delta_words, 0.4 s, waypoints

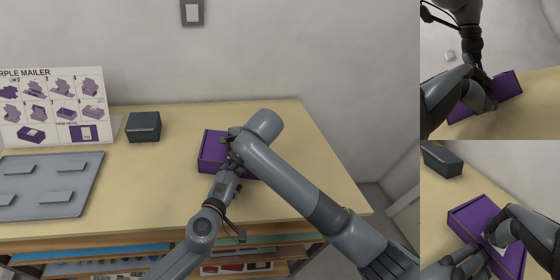R 72 505 449, -11 99 -4, -12 3 99, 0, tips 17 40 123, 24 52 125, 6 50 123, -13 52 121. L 94 548 378, 46 65 61, -11 72 -68, 30, tips 17 -24 124, 26 -70 125, 6 -70 125, -15 -71 121. Base. Camera 1443, 0 70 71, 100 0 0

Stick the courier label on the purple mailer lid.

R right 5 up 13 near 6 tipnear 1t501503500i500497500m500501501r499501500 L right 0 open 1t500500500i500500500m500500500r500501500 B500500500
